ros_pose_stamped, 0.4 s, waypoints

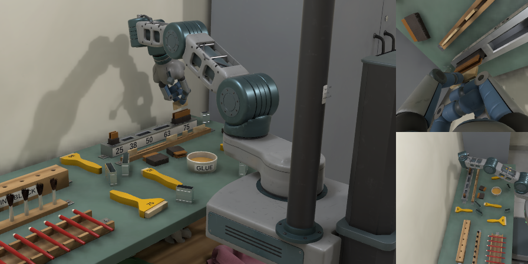R 690 -309 108, -2 -44 -90, 100 6 -5, 0, tips 0 -9 157, -15 0 128, 0 10 157, 23 0 97. Base. Camera -534 1012 615, 62 -72 -33, -75 -66 2
pose: {position: {x: 0.6901, y: -0.3095, z: 0.1080}, orientation: {x: 0.665, y: 0.712, z: -0.171, w: 0.145}}
gripper: {position: 0.0001}
thumb: {thumb_x: 0.0000, thumb_y: -0.0092, thumb_z: 0.1569}
index: {index_x: -0.0150, index_y: 0.0000, index_z: 0.1283}
middle: {middle_x: 0.0000, middle_y: 0.0099, middle_z: 0.1566}
ring: {ring_x: 0.0229, ring_y: 0.0000, ring_z: 0.0967}
base: {forward: 0.0000, left: 0.0000, turn_left: 0.000}

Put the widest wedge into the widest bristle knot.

pose: {position: {x: 0.6863, y: -0.3108, z: 0.0990}, orientation: {x: 0.686, y: 0.697, z: -0.132, w: 0.158}}
gripper: {position: 0.0000}
thumb: {thumb_x: 0.0000, thumb_y: -0.0035, thumb_z: 0.1541}
index: {index_x: -0.0184, index_y: 0.0000, index_z: 0.1250}
middle: {middle_x: 0.0000, middle_y: 0.0023, middle_z: 0.1528}
ring: {ring_x: 0.0236, ring_y: 0.0000, ring_z: 0.0985}
